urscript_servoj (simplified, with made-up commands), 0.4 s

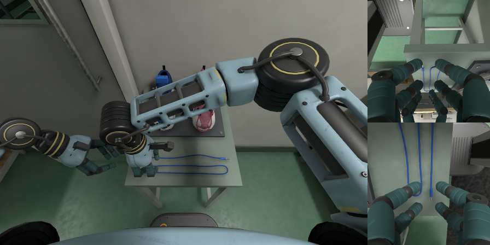R joints 98 -9 -103 97 -83 80 103, 308 107 901, 0 -10 -100, -100 0 0, 20, tips 18 -18 131, 19 18 131, -19 18 131, -19 -18 131. L joints 76 100 -96 136 -73 55 23, 317 238 896, 3 -55 -84, 100 0 3, 17, tips 19 17 131, 19 -17 131, -19 -16 131, -19 17 131. Torso joints 681. Base. Head 0 55. Camera 140 3 1370, 56 0 -83, 0 -100 0
right: servoj([1.7107, -0.1529, -1.8041, 1.6869, -1.4491, 1.3975, 1.8056])
right: rq_move(210)
right: set_thumb([0.018, -0.018, 0.131])
right: set_index([0.019, 0.018, 0.131])
right: set_middle([-0.019, 0.018, 0.131])
right: set_ring([-0.019, -0.018, 0.131])
left: servoj([1.3229, 1.7537, -1.6764, 2.3753, -1.2726, 0.9609, 0.4067])
left: rq_move(216)
left: set_thumb([0.019, 0.017, 0.131])
left: set_index([0.019, -0.017, 0.131])
left: set_middle([-0.019, -0.016, 0.131])
left: set_ring([-0.019, 0.017, 0.131])
set_torso([0.681])
set_base([0.000, 0.000, 0.0000])
set_head([0.0012, 0.9592])

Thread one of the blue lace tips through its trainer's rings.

right: servoj([1.6651, -0.1989, -1.8493, 1.6318, -1.4870, 1.3565, 1.8029])
left: servoj([1.3080, 1.7745, -1.6788, 2.3719, -1.2772, 0.9890, 0.3961])
left: set_middle([-0.019, -0.017, 0.131])
set_base([0.000, 0.000, 0.0003])
